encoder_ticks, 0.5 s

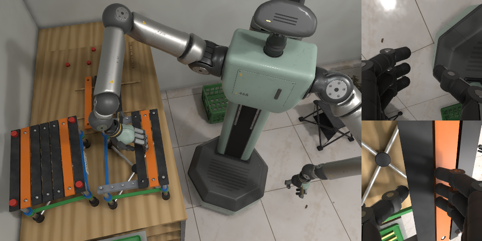R joints -21 126 6 107 -58 50 7, 414 -398 1066, -18 36 -92, -43 81 40, 34, tips 0 -27 144, 23 25 147, 0 25 146, -23 25 147. L joints 41 55 -132 95 -4 -31 -155, 154 354 534, 0 0 -100, 0 -100 0, 30, tips 0 25 145, 23 -23 146, 0 -23 146, -23 -23 146. Torso joints 754. Base. Camera 848 -80 2050, -51 -17 -84, -31 95 0
1812,3484,2120,3263,1389,2619,2133,34,0,-27,144,23,25,147,0,25,146,-23,25,147,2509,2675,550,3130,1999,1696,281,30,0,25,145,23,-23,146,0,-23,146,-23,-23,146,754,0,0,2048

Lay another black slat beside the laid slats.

1985,3511,2031,3292,1292,2656,2057,41,0,-30,145,23,28,147,0,29,146,-23,28,147,2509,2675,550,3130,2000,1695,280,30,0,24,144,23,-23,146,0,-23,146,-23,-23,146,755,0,0,2048
